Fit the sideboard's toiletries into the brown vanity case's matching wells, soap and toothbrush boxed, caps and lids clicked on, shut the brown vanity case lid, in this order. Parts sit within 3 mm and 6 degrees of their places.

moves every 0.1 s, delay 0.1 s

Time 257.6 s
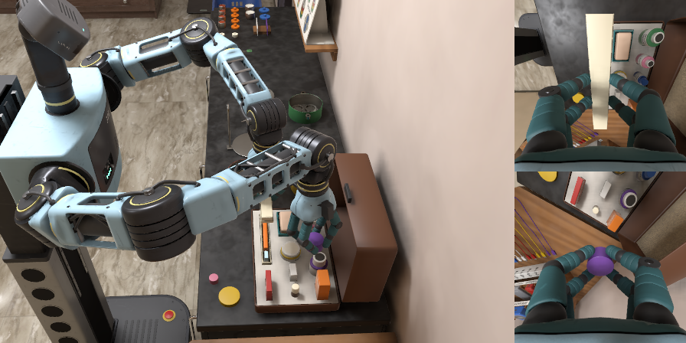C542 R530691408509599486584500554013t519486630i519515630m481514630r481486630e464633370 L506704456500600501600500503020t519518630i519482631m481482630r481518631e467640521

L499558500
L500562499
L499561500
L499554500499500500500
L499539500
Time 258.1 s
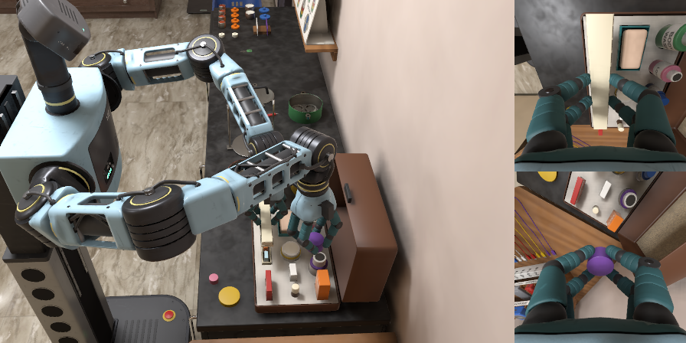C542 R531691408509599486584500554013t519486630i519515630m481514630r481486630e464633370 L507727455500600501600500503020t519518630i519482631m481482630r481518631e469651519

L499525501
hold
L499505501
hold
hold
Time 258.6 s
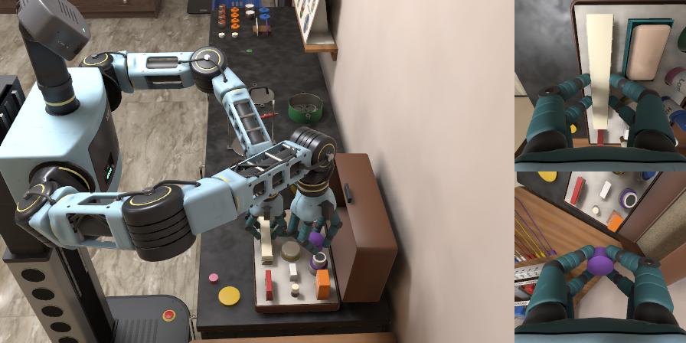C542 R531691408509599486584500554013t519486630i519515630m481514630r481486630e464633370 L507738455500600500600500503020t519518630i519482631m481482630r481518631e470657518

hold
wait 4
L498500500t500484494i500526487m500524490r500476490
L498502500500501500500t500476488i500538476m500536480r500464480
L498504500t500475487i500539475m500537478r500463478
L499506500i500538475
